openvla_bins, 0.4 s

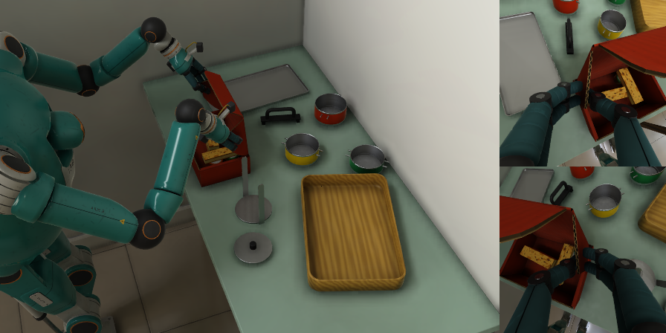R -49 -75 1773, 41 23 88, 65 61 -45, 0, tips 0 -8 145, 12 7 146, -12 8 146. L -129 -234 1929, 60 64 48, -6 64 -77, 0, tips 0 8 145, 12 -7 146, -12 -8 146. Base. Camera 2151, -2 -70 -71

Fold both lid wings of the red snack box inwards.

122 124 135 147 158 164 0 128 128 128 128 128 128 128 128 128 128 137 122 109 103 88 0 128 128 128 128 128 128 128 128 128 128 128 128
